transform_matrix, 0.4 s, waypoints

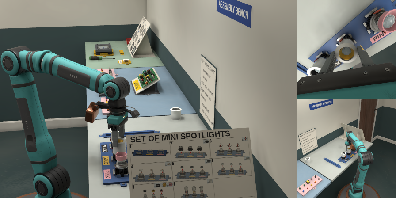R 351 -279 96, 0 0 -100, -50 -87 0, 59. Base. Camera 118 -1952 858, 20 92 -33, 98 -21 -1
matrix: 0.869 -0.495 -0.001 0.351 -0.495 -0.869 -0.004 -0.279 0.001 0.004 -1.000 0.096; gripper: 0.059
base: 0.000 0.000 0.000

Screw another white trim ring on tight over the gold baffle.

matrix: 0.866 -0.500 0.003 0.351 -0.500 -0.866 0.004 -0.279 0.001 -0.005 -1.000 0.096; gripper: 0.070
